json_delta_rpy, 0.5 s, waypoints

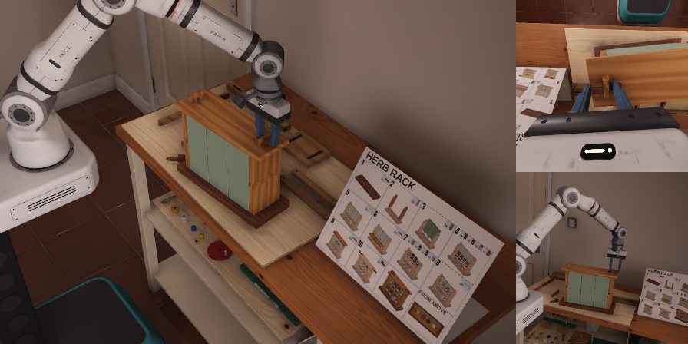R 514 -376 278, 0 0 -100, -11 99 0, 40. Base. Camera -328 -1443 1310, 46 61 -65, 80 -61 0

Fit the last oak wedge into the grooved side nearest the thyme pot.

{"arm": {"position": {"x": 7.1, "y": 57.4, "z": 32.8}, "rotation": {"roll": 0.2, "pitch": -4.7, "yaw": 13.9}}, "base": {"forward": 0.1, "left": 0.0, "turn_left": 0.0}}
